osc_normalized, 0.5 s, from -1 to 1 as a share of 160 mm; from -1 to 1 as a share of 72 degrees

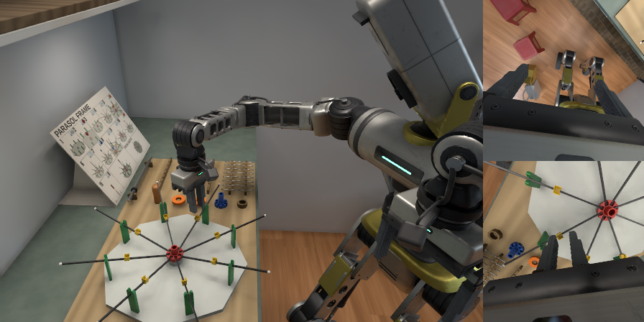R 444 -296 142, -4 6 -100, 88 48 -1, 20. L 282 199 322, 0 0 -100, 0 -100 0, 110. Base. Camera 650 372 701, -38 -77 -52, -90 43 3

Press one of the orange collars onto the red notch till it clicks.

[-0.087, -0.237, 0.015, -0.016, -0.005, -0.486, 0.63, 0.000, 0.000, 0.000, 0.000, 0.000, 0.000, -1.00, 0.000, 0.000, 0.000]
